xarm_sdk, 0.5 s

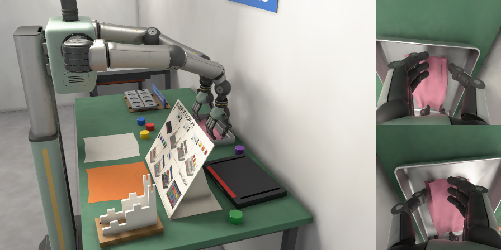R 665 -128 854, -5 0 -100, -100 -1 5, 38, tips 0 -29 145, 23 27 147, 0 27 147, -23 27 147. L 661 77 857, -5 0 -100, 100 1 -5, 38, tips 0 29 145, 23 -27 146, 0 -27 146, -23 -27 147. Base. Camera 90 -1537 1617, 26 87 -43, 96 -28 1
right.set_servo_cartesian([665.4, -127.9, 854.3, 177.1, -0.1, -89.7])
right.set_gripper_position(255)
right.move_thumb(0.0, -28.6, 144.8)
right.move_index(23.0, 26.6, 146.8)
right.move_middle(0.0, 27.0, 146.8)
right.move_ring(-23.0, 26.6, 146.6)
left.set_servo_cartesian([660.9, 77.0, 856.8, -177.3, 0.1, 90.4])
left.set_gripper_position(256)
left.move_thumb(0.0, 28.6, 145.3)
left.move_index(23.0, -27.4, 146.4)
left.move_middle(0.0, -27.0, 146.4)
left.move_ring(-23.0, -27.1, 146.8)
base.move(0.0, 0.0, 0.0)

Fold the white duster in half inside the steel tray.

right.set_servo_cartesian([669.0, -127.3, 855.3, 177.1, -0.1, -89.7])
right.set_gripper_position(261)
right.move_thumb(0.0, -28.9, 144.9)
right.move_index(23.0, 28.0, 146.6)
right.move_middle(0.0, 27.1, 146.4)
right.move_ring(-23.0, 27.9, 146.6)
left.set_servo_cartesian([664.3, 76.5, 857.8, -177.3, 0.1, 90.4])
left.set_gripper_position(262)
left.move_thumb(0.0, 29.3, 145.2)
left.move_index(23.0, -27.3, 146.5)
left.move_middle(0.0, -27.1, 146.6)
left.move_ring(-23.0, -27.7, 146.8)
